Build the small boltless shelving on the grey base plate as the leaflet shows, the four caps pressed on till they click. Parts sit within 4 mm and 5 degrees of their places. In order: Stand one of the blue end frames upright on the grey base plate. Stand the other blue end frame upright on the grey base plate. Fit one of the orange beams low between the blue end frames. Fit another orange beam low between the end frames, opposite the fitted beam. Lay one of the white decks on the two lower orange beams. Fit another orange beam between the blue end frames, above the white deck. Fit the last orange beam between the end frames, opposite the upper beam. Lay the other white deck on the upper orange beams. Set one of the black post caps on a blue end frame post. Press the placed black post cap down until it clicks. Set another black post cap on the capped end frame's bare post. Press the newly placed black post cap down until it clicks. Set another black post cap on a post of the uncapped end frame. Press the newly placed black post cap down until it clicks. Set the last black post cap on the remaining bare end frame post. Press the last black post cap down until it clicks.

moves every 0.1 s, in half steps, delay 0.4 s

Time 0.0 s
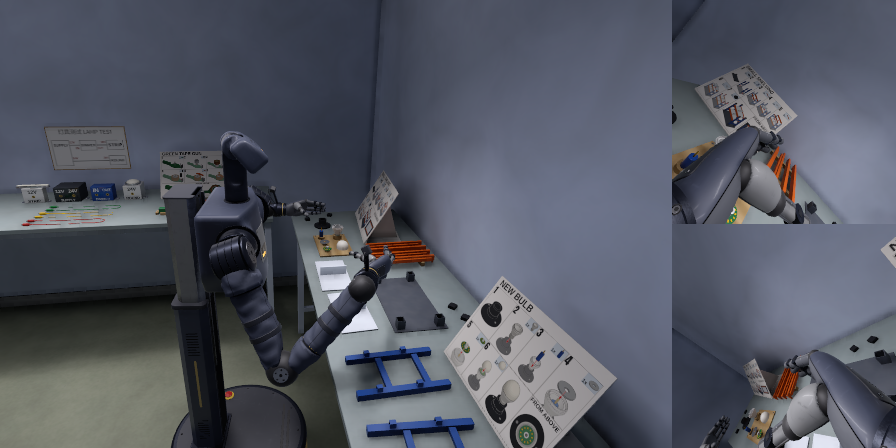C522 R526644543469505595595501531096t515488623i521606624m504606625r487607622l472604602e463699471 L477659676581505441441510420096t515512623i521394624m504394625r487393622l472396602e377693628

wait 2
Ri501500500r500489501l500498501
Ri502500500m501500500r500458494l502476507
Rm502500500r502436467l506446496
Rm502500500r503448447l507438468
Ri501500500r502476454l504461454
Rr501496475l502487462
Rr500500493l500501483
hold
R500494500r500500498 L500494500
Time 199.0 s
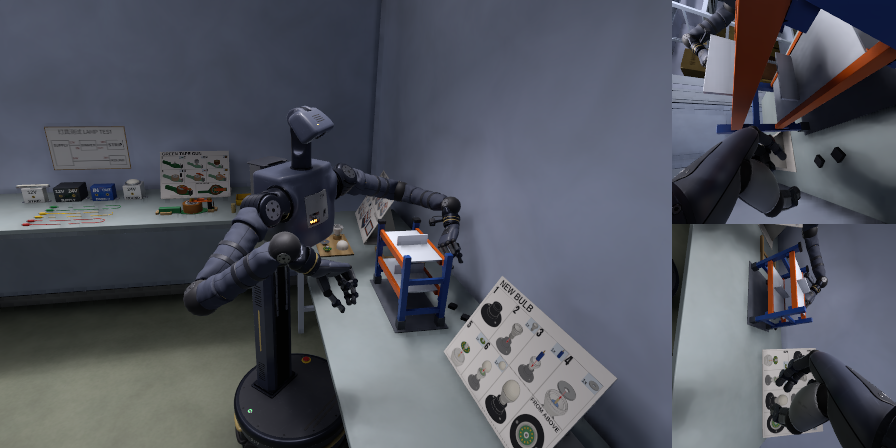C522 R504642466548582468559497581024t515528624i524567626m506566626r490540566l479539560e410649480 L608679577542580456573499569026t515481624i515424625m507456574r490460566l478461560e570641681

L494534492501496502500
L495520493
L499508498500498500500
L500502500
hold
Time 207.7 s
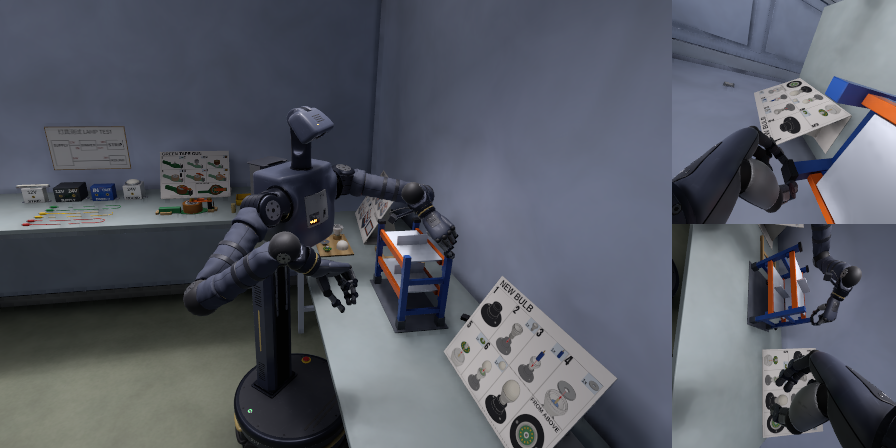C522 R504642466548582468559497581024t515528624i524567626m506566626r490540566l479539560e410649480 L589643542558581507486501599015t515474624i515432625m507455563r490457555l478458551e585626634

L498492501m499501505r500502504l500501504
L498478504
L496476512m500500502
L493486525m500500502r500500502l501500502
L492494530
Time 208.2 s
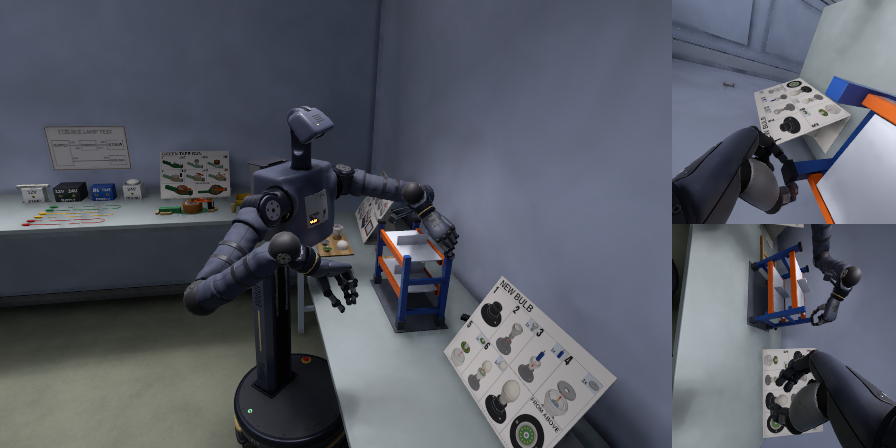C522 R504642466548582468559497581024t515528624i524567626m506566626r490540566l479539560e410649480 L589643542558581507486501599018t515476624i515430625m506456571r490460561l478461556e585626634

L494498526m500500501
L498500514r500499501
L499500506500500500500
hold
L500500500
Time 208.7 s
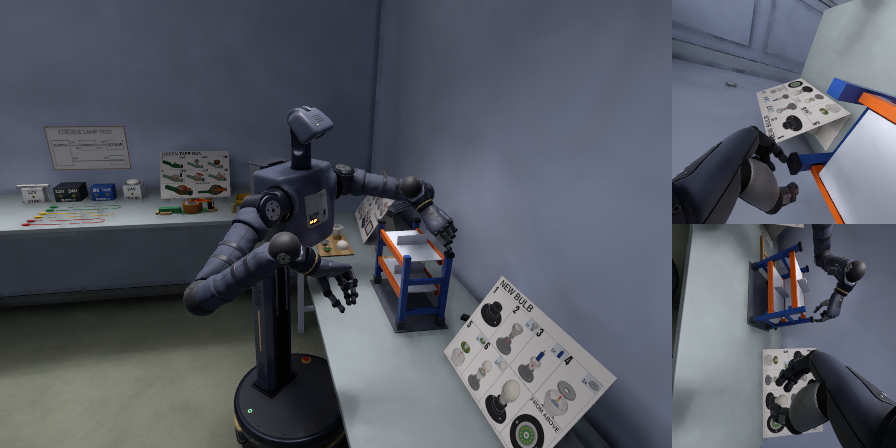C522 R504642466548582468559497581024t515528624i524567626m506566626r490540566l479539560e410649480 L587638547558581506487502599018t515476624i515429625m506457574r490461565l479461559e585624639

hold
hold
L502510499
L502522499
L504526499
L507532503
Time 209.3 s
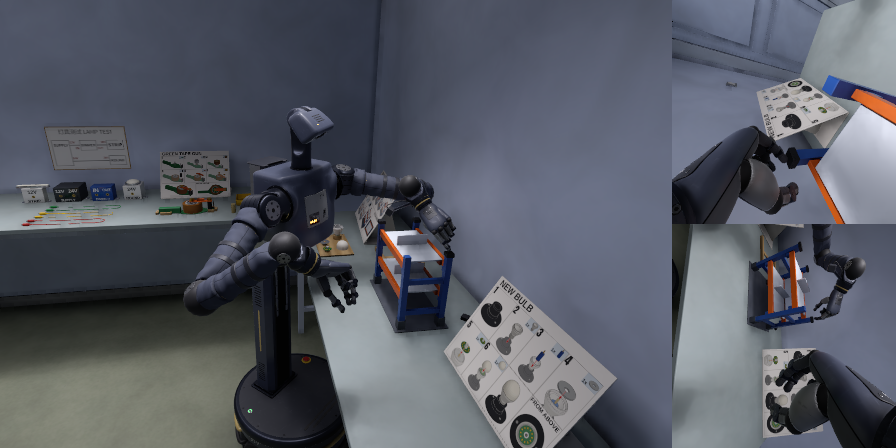C522 R504642466548582468559497581024t515528624i524567626m506566626r490540566l479539560e410649480 L587639548558581506487502599018t515476624i515429625m506457574r491460566l479461560e585624639

L510538503i501500501
L511542502
hold
L511540502
L508530501
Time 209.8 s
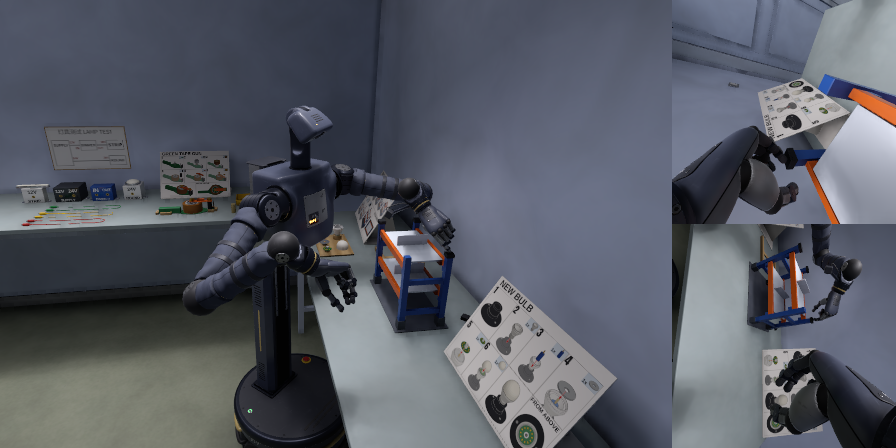C522 R503642467548581468559497581024t515528624i524567626m506566626r490540566l479539560e410649480 L587640548559580504487505599018t515476624i514429625m506457574r491460566l479461560e585627641

L507518503i502502501
L506506501
L503496500i502502501
L500494500
L498492501
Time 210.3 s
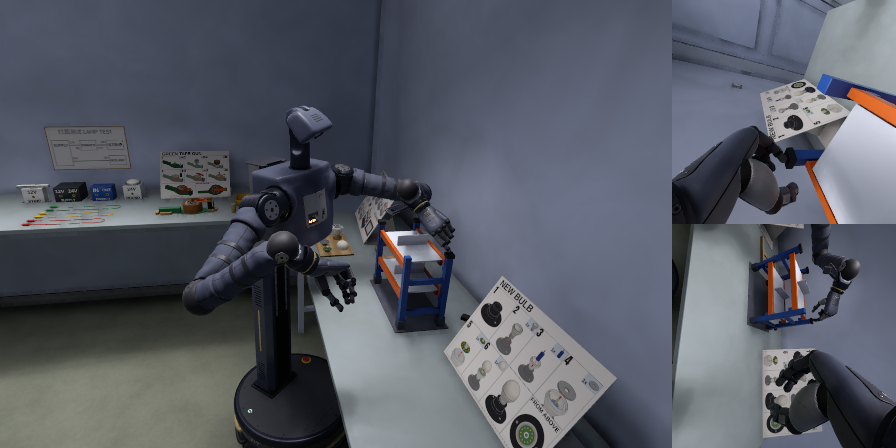C522 R503642467548581468559497581024t515528624i524567626m506566626r490540566l479539560e410649480 L587640548559580503487506599018t515476624i514429625m506457574r491460566l479461560e585627641

hold
Li499499499
hold
hold
hold
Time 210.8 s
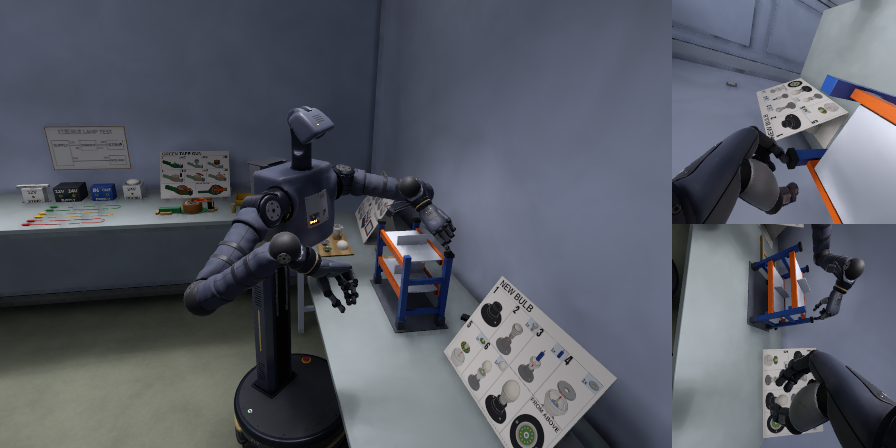C522 R504642466548582468559497581024t515528624i524567626m506566626r490540566l479539560e410649480 L587639548558581506487502599017t515476624i516431626m506457574r491460566l479461560e585625639

hold
L496484501t500506500i499495500
L495470503498500501500
L500476514492498503500i500496500
L511490529488496504500
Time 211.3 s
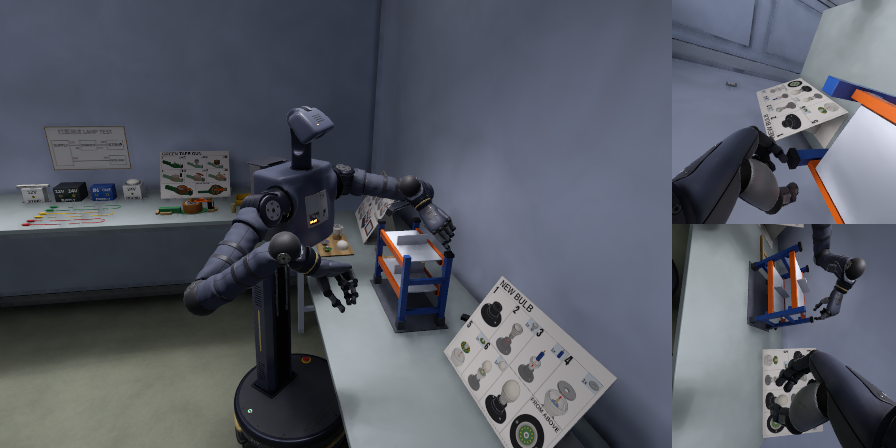C522 R504642466548582468559497581024t515528624i524567626m506566626r490540566l479539560e410649480 L587639548558581506487502599018t515476624i515430625m506457574r491460566l479461560e585625639

L524508547483496507500e495514580
L535522563477494512500
L543528570473492517500
L544530569473492521500
L542530556477494526500
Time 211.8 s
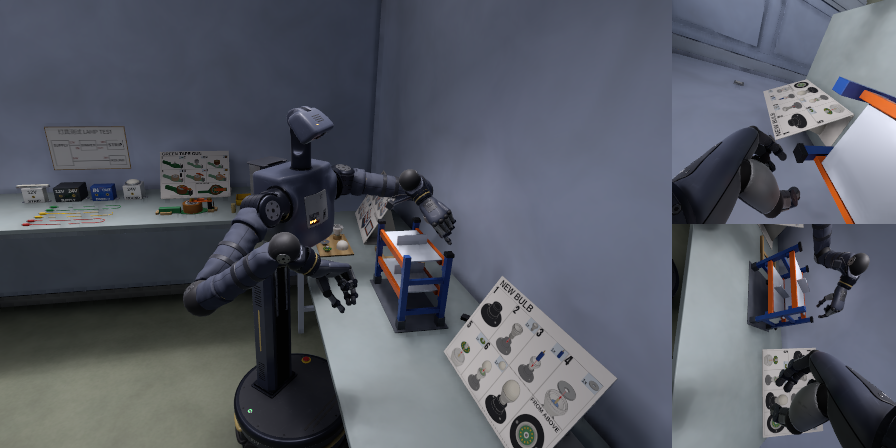C522 R504642466548582468559497581024t515528624i524567626m506566626r490540566l479539560e410649480 L590636556554584499484512598026t515482624i515425625m506457574r491460566l479461560e585625648

L536530540481496528500
L534530527483496532500
L531532520486496535500
L528536512487496534500
L528542505489496533500
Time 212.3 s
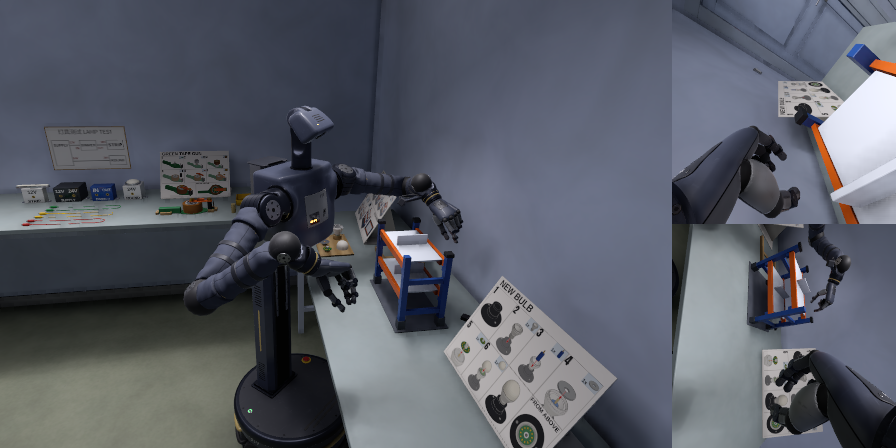C522 R504642467548582468559497581024t515528624i524567626m506566626r490540566l479539560e410649480 L600644570534592482473528592026t515482624i515425625m506457574r491460566l479461560e576629677

L527552496490492534500
L525560487490488534500
L524566483490486531500
L525568480492484530500
L524572475495482531500e505530469
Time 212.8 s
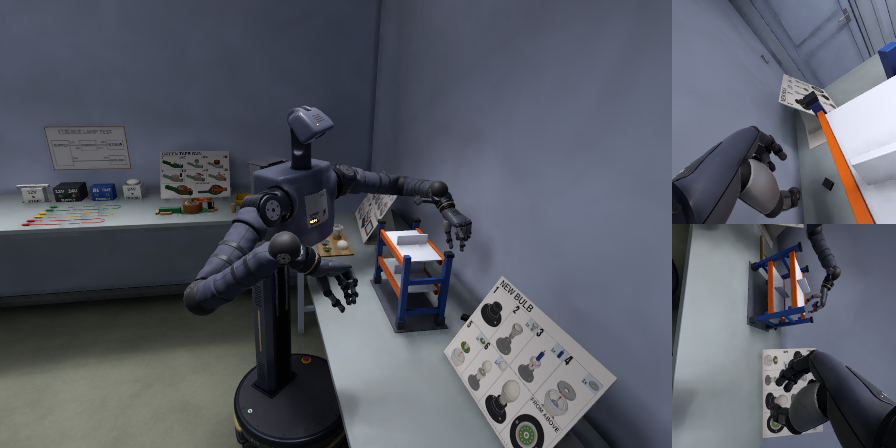C522 R504642467548582468559497581024t515528624i524567626m506566626r490540566l479539560e410649480 L606656571503596472458527587026t515482624i515425625m506457574r491460566l479461560e573632681

L524576471495480531500e506530464
L524576468495478528500
L522578469495478528500
L521576470495480528500
L520570473496482525500
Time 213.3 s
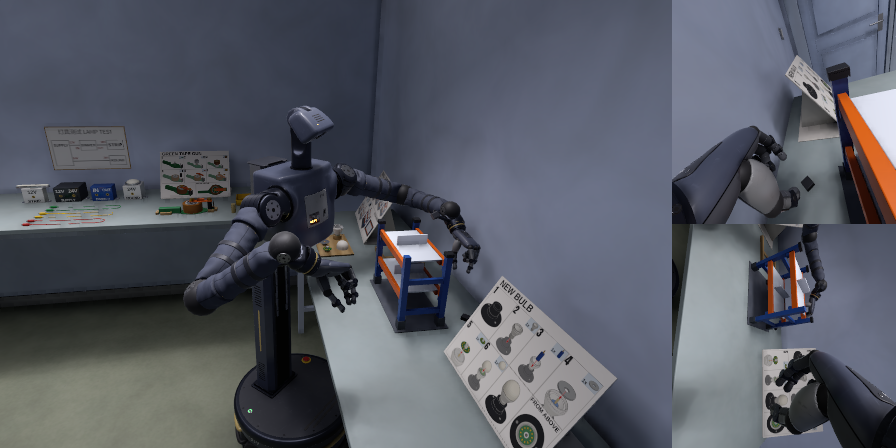C522 R504642466548582468559497581024t515528624i524567626m506566626r490540566l479539560e410649480 L613676564481591464437517576026t515482624i515425625m506457574r491460566l479461560e574641674

L515558477497484520500
L512544482499488516500
L507528490500492510500
L505516494499494506500
L503508498
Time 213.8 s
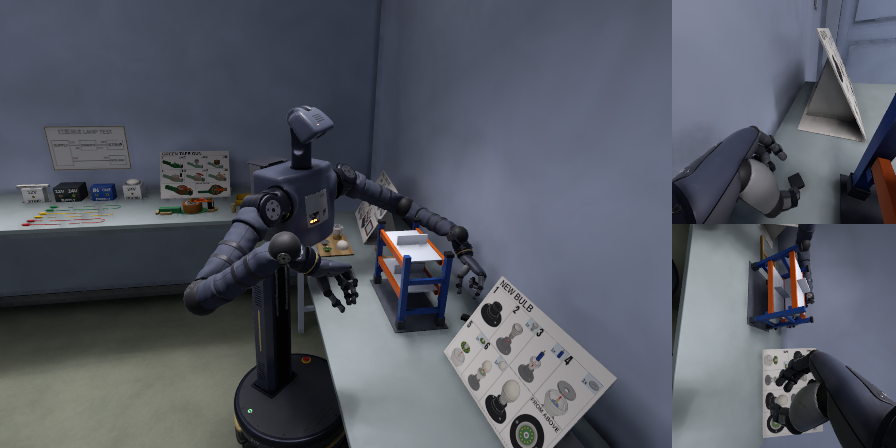C522 R504642466548582468559497581024t515528624i524567626m506566626r490540566l479539560e410649480 L617693557467584457424504565026t515482624i515425625m506457574r491460566l479461560e573651663

hold
hold
hold
hold
L495512496
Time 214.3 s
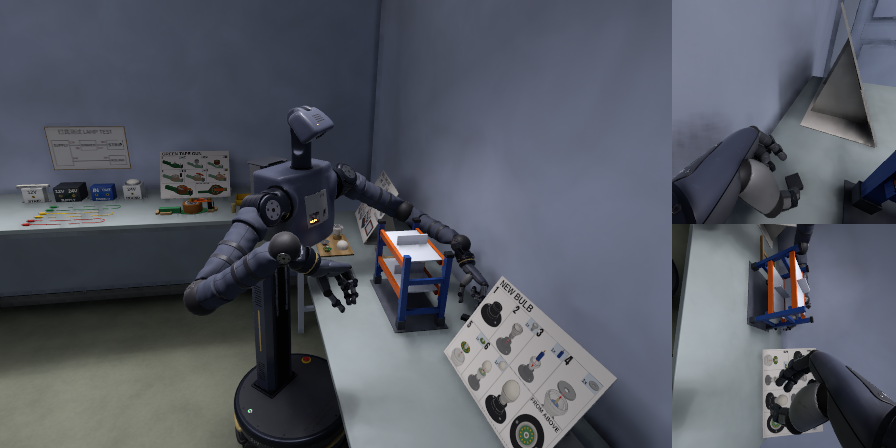C522 R504642466548582468559497581024t515528624i524567626m506566626r490540566l479539560e410649480 L618698555465582455421500561026t515482624i515425625m506457574r491460566l479461560e573653660

L493526493500498500500
L491534491
L494534492
L495534493
L498528497
L497520500
L497512500
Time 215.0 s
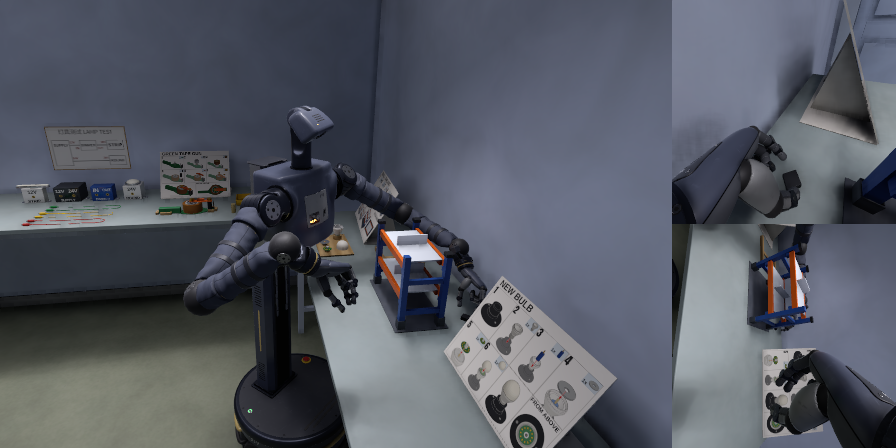C522 R504642466548582468559497581024t515528624i524567626m506566626r490540566l479539560e410649480 L617704553465582454420500561026t515482624i515425625m506457574r491460566l479461560e572656658

L499506498
hold
hold
hold
hold
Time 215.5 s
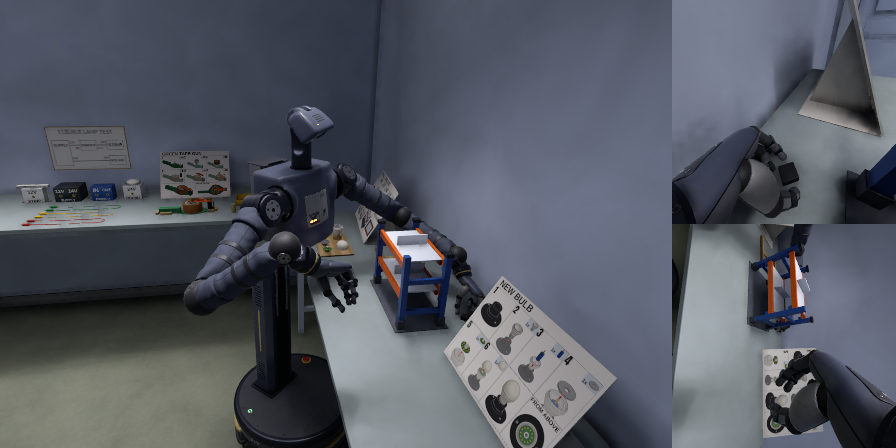C522 R504642466548582468559497581024t515528624i524567626m506566626r490540566l479539560e410649480 L616709553465582454420500561026t515482624i515425625m506457574r491460566l479461560e571658656

Lt501495501i500505500
hold
Lt500495500
Lt500495500i500505500
Lt500495500i500505500
Lt500496500i500505500
Lt500496500i500505500
